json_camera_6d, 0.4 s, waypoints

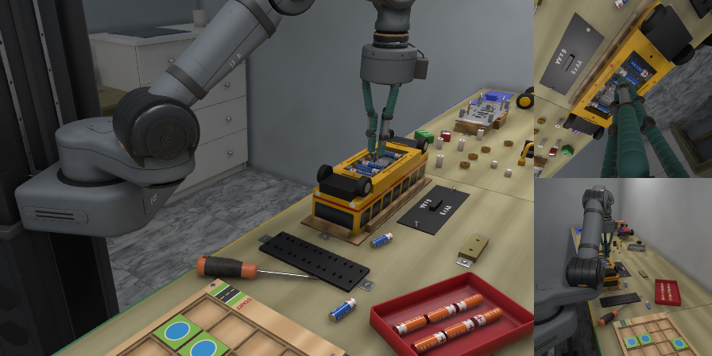R 228 -64 889, 0 91 42, -73 29 -62, 11. Base. Camera 461, 0 -91 -42
{"arm": {"position": [0.228, -0.064, 0.889], "rotation": [0.684, 0.309, -0.661, -0.730, 0.290, -0.619], "gripper": 0.011}, "base": [0.000, 0.000, 0.000]}

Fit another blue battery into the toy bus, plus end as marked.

{"arm": {"position": [0.224, -0.024, 0.799], "rotation": [0.329, 0.400, -0.855, -0.944, 0.135, -0.300], "gripper": 0.032}, "base": [0.000, 0.000, 0.000]}
